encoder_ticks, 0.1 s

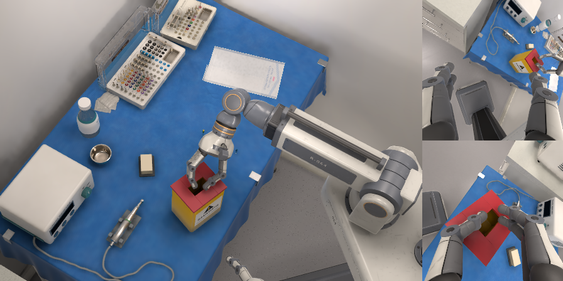R joints 46 91 10 47 -92 -34, 470 -352 198, 50 53 -69, 87 -31 39, 18, tips 0 -18 145, 12 17 146, -12 17 147. L joints -10 116 14 22 -91 91, 511 -10 350, 32 -44 -84, -32 -88 35, 126, tips 0 75 145, 12 -74 147, -12 -74 147. Torso joints 701. Camera 734 295 1682, -19 -45 -87, -96 28 7
2574,3080,10,2578,996,1657,18,0,-18,145,12,17,146,-12,17,147,1929,3373,14,2302,1011,3085,126,0,75,145,12,-74,147,-12,-74,147,701

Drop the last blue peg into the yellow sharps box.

2596,3095,9,2578,980,1663,18,0,-18,145,12,17,146,-12,18,147,1929,3374,14,2302,1010,3086,126,0,75,145,12,-74,147,-12,-74,147,701
